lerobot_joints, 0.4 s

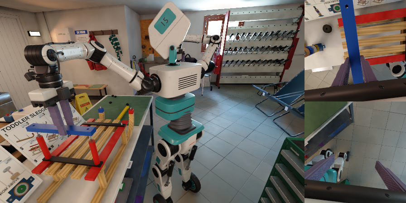R joints -2 131 33 111 -41 97 -143, 320 -300 366, 0 0 -100, 0 -100 0, 128. L joints 152 42 48 79 -132 -90 -93, -72 671 318, 0 0 -100, 71 -71 0, 31. Torso joints 389. Base. Camera -613 659 602, 75 -53 -40, -59 -81 -4
{"right_j1.pos": -2.5, "right_j2.pos": 130.9, "right_j3.pos": 32.8, "right_j4.pos": 110.6, "right_j5.pos": -41.4, "right_j6.pos": 96.8, "right_j7.pos": -143.0, "right_grip.pos": 100, "left_j1.pos": 151.9, "left_j2.pos": 42.1, "left_j3.pos": 48.0, "left_j4.pos": 79.5, "left_j5.pos": -131.6, "left_j6.pos": -89.9, "left_j7.pos": -93.3, "left_grip.pos": 24, "t1.pos": 389.4, "forward.pos": 0.0, "left.pos": 0.0, "turn_left.pos": 0.0}

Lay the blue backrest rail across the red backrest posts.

{"right_j1.pos": -2.4, "right_j2.pos": 130.9, "right_j3.pos": 32.8, "right_j4.pos": 110.5, "right_j5.pos": -41.4, "right_j6.pos": 96.9, "right_j7.pos": -143.0, "right_grip.pos": 100, "left_j1.pos": 152.1, "left_j2.pos": 41.9, "left_j3.pos": 49.2, "left_j4.pos": 80.6, "left_j5.pos": -132.0, "left_j6.pos": -88.2, "left_j7.pos": -93.3, "left_grip.pos": 0, "t1.pos": 389.1, "forward.pos": 0.0, "left.pos": 0.0, "turn_left.pos": 0.0}
